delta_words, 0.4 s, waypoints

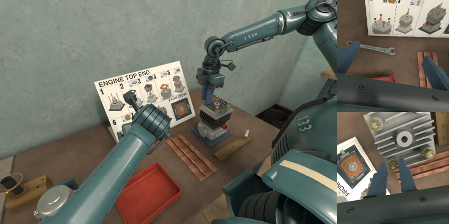R 153 340 563, -1 100 0, 44 1 -90, 21. L -94 342 371, -27 71 65, 92 -1 39, 110. Base. Camera 525, -1 58 81, 100 2 0

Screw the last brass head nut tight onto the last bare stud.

R right 0 ccw 40 close 1 L right 0 B500500500
